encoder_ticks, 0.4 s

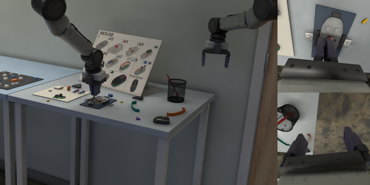R joints -57 7 2 133 5 -76 29, 54 -265 197, 0 -1 -100, -43 -90 1, 94. L joints -6 47 -61 98 14 -41 15, 184 258 50, 16 -17 -97, -73 -68 0, 6. Torso joints 701. Base. Camera -1479 734 542, 89 -37 -27, -36 -93 6
1403,2124,2069,3559,2106,1181,2379,94,1974,2588,1350,3166,2204,1584,2221,6,701,0,0,2048

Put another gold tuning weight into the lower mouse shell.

1403,2124,2069,3559,2107,1181,2379,94,1974,2585,1350,3159,2201,1587,2220,0,701,0,0,2048
